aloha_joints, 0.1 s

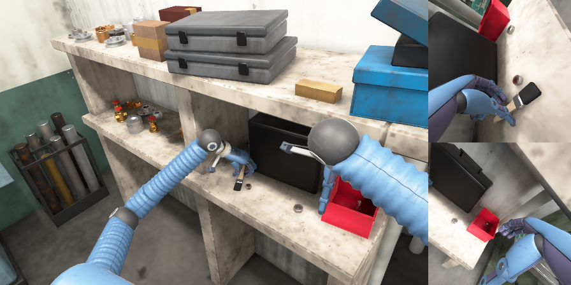R joints 128 34 -80 109 -94 97 -105, 632 -41 295, 0 0 -100, 100 0 0, 116, tips 15 -27 139, 23 111 142, 6 111 142, -11 111 137. L joints 60 51 -24 105 69 -85 -23, 781 413 24, 24 18 -95, -64 76 -2, 35, tips 15 -17 144, 24 -67 142, 7 -67 142, -9 -32 71. Torso joints 229. Camera 98 -236 816, 54 63 -55, 71 -70 -10
[1.053, 0.896, -0.419, 1.827, 1.196, -1.491, -0.405, 0.31, 0.015, -0.017, 0.144, 0.024, -0.067, 0.142, 0.007, -0.067, 0.142, -0.009, -0.032, 0.071, 2.240, 0.592, -1.397, 1.908, -1.645, 1.700, -1.839, 1.00, 0.015, -0.027, 0.139, 0.023, 0.111, 0.142, 0.006, 0.111, 0.142, -0.011, 0.111, 0.137, 0.229]

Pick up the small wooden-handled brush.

[1.041, 0.905, -0.403, 1.828, 1.194, -1.503, -0.319, 0.31, 0.015, -0.016, 0.144, 0.024, -0.068, 0.142, 0.007, -0.067, 0.142, -0.009, -0.032, 0.070, 2.240, 0.592, -1.397, 1.909, -1.645, 1.700, -1.839, 1.00, 0.015, -0.027, 0.139, 0.023, 0.111, 0.142, 0.006, 0.111, 0.142, -0.011, 0.111, 0.137, 0.229]
